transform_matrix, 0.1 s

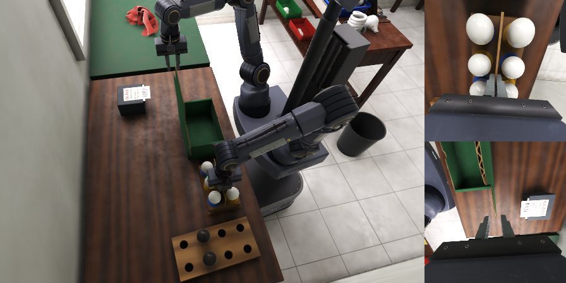R 434 -225 240, -1 0 -100, 99 -17 -1, 25. L 416 245 63, 0 0 -100, -99 15 0, 3. Camera 636 579 944, -25 -50 -83, -92 38 5
right matrix: 0.172 0.985 -0.006 0.434 0.985 -0.172 0.001 -0.225 0.000 -0.006 -1.000 0.240; gripper: 0.025
left matrix: -0.152 -0.988 0.003 0.416 -0.988 0.152 0.000 0.245 0.000 -0.003 -1.000 0.063; gripper: 0.003

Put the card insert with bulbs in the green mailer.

left matrix: -0.151 -0.988 0.007 0.416 -0.988 0.151 -0.002 0.245 0.001 -0.007 -1.000 0.087; gripper: 0.000
